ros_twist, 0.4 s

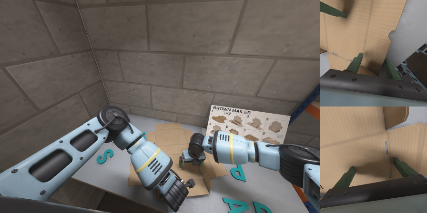R 425 -132 15, 0 0 -100, 22 -98 0, 109. L 276 -11 30, 28 5 -96, -93 -21 -29, 60. Base. Camera 92 10 660, 81 9 -58, 11 -99 0

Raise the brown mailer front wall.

right_twist: {linear: {x: 0.000, y: 0.000, z: 0.000}, angular: {x: 0.00, y: 0.00, z: 0.00}}
right_gripper: {position: 0.109}
left_twist: {linear: {x: 0.046, y: 0.010, z: 0.075}, angular: {x: -0.01, y: 0.08, z: 0.00}}
left_gripper: {position: 0.060}
cmd_vel: {linear: {x: 0.000, y: 0.000}, angular: {z: 0.000}}
